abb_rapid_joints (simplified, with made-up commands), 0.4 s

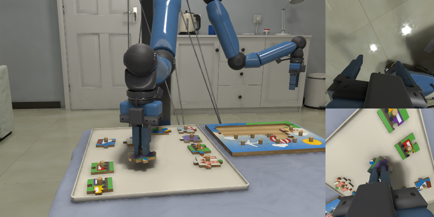R joints 66 27 76 0 -103 6, 289 -690 50, 0 0 -100, -95 -30 0, 11. L joints 28 17 96 0 -113 -28, 473 427 73, 0 0 -100, 0 -100 0, 94. Torso joints 327. Base. Camera 698 -1242 322, -52 82 -24, 85 53 0
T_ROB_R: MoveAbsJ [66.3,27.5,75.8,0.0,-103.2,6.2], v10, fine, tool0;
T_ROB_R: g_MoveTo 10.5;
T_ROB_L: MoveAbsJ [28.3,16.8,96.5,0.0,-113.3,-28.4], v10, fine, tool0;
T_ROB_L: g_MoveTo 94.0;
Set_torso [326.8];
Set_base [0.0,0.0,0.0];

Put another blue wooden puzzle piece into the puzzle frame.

T_ROB_R: MoveAbsJ [59.0,17.8,92.9,0.0,-110.8,-30.0], v300, fine, tool0;
T_ROB_R: g_MoveTo 0.1;
Set_base [-0.1,0.0,0.0];
